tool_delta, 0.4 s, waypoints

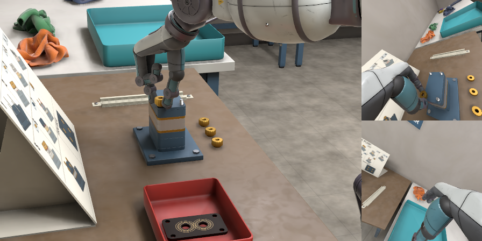R 57 140 1794, 0 100 0, -99 0 -13, 119, tips 21 -14 152, 30 130 154, 6 130 155. L -40 450 1141, 0 100 0, 79 0 -61, 8, tips 21 -37 153, 24 -76 155, 9 -54 80. Camera 585, 0 40 92, 100 -1 0

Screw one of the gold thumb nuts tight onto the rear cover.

R500500500 L502498500500501565492t502483495i502518494m500499499
